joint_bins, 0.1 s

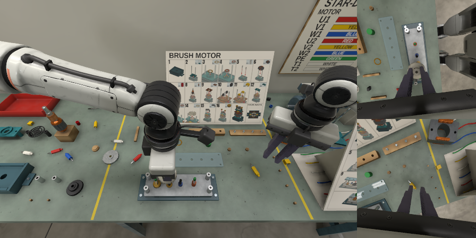R joints 69 66 -71 121 83 -94 83, 380 -290 102, 0 0 -100, -50 -87 0, 22. L joints 99 19 -103 118 93 -77 8, 328 31 105, 0 1 -100, -100 0 0, 21. Torso joints 383. Base. Head 0 48. Camera 148 0 530, 67 0 -74, 0 -100 0

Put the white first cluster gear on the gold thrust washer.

128 128 128 128 128 128 128 44 127 127 127 128 127 128 129 0 128 128 128 128 128 128
